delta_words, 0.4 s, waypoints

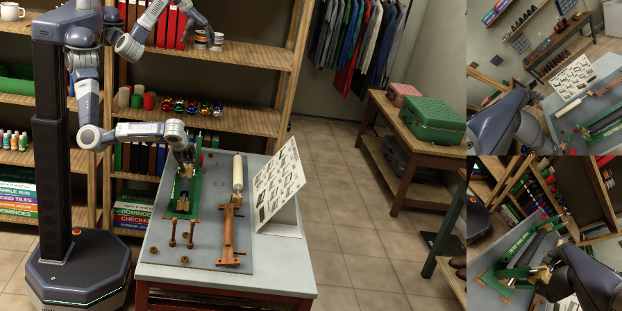R -69 882 1546, 29 96 1, -5 1 100, 26, tips 15 26 124, 21 66 126, 5 66 126, -13 66 122, -28 62 109. L -84 478 1876, 0 100 0, -100 0 1, 96, tips 15 12 123, 21 -106 124, 4 -106 125, -13 -107 122, -28 -104 102. Base. Camera 1114, 7 46 89, 99 -14 0

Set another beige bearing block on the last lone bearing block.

R left 1 down 15 tipaway 0 close 15t501509498i499493498m500498500r500499500l500500500 L right 0 tipaway 0 B500500500
